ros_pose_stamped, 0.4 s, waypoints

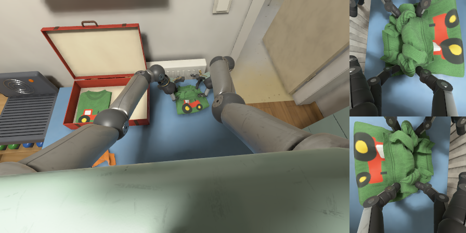R 642 -192 40, 4 42 -91, 98 15 11, 31, tips 0 -25 145, 23 102 129, 0 24 147, -23 103 129. L 633 -58 38, 10 -40 -91, -99 0 -11, 33, tips 0 26 145, 23 -102 130, 0 -24 147, -23 -103 129. Base. Head -5 64. Camera 117 -5 804, 44 -4 -90, -8 -100 0
right_pose: {position: {x: 0.6424, y: -0.1916, z: 0.0396}, orientation: {x: -0.628, y: -0.747, z: -0.178, w: 0.123}}
right_gripper: {position: 0.0312}
right_thumb: {thumb_x: 0.0000, thumb_y: -0.0252, thumb_z: 0.1450}
right_index: {index_x: 0.0230, index_y: 0.1024, index_z: 0.1290}
right_middle: {middle_x: 0.0000, middle_y: 0.0238, middle_z: 0.1468}
right_ring: {ring_x: -0.0230, ring_y: 0.1027, ring_z: 0.1292}
left_pose: {position: {x: 0.6333, y: -0.0581, z: 0.0383}, orientation: {x: 0.684, y: -0.698, z: 0.184, w: 0.108}}
left_gripper: {position: 0.0325}
left_thumb: {thumb_x: 0.0000, thumb_y: 0.0260, thumb_z: 0.1451}
left_index: {index_x: 0.0230, index_y: -0.1022, index_z: 0.1296}
left_middle: {middle_x: 0.0000, middle_y: -0.0242, middle_z: 0.1468}
left_ring: {ring_x: -0.0230, ring_y: -0.1028, ring_z: 0.1290}
base: {forward: 0.0000, left: 0.0000, turn_left: 0.000}
head: {pan: -0.083, tilt: 1.116}

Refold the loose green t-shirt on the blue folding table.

right_pose: {position: {x: 0.6417, y: -0.1920, z: 0.0292}, orientation: {x: -0.633, y: -0.743, z: -0.160, w: 0.148}}
right_gripper: {position: 0.0318}
right_thumb: {thumb_x: 0.0000, thumb_y: -0.0261, thumb_z: 0.1450}
right_index: {index_x: 0.0230, index_y: 0.1022, index_z: 0.1292}
right_middle: {middle_x: 0.0000, middle_y: 0.0237, middle_z: 0.1469}
right_ring: {ring_x: -0.0230, ring_y: 0.1023, ring_z: 0.1296}
left_pose: {position: {x: 0.6335, y: -0.0590, z: 0.0290}, orientation: {x: 0.689, y: -0.694, z: 0.164, w: 0.131}}
left_gripper: {position: 0.0331}
left_thumb: {thumb_x: 0.0000, thumb_y: 0.0262, thumb_z: 0.1449}
left_index: {index_x: 0.0230, index_y: -0.1026, index_z: 0.1294}
left_middle: {middle_x: 0.0000, middle_y: -0.0250, middle_z: 0.1468}
left_ring: {ring_x: -0.0230, ring_y: -0.1021, ring_z: 0.1292}
base: {forward: 0.0001, left: 0.0000, turn_left: 0.000}
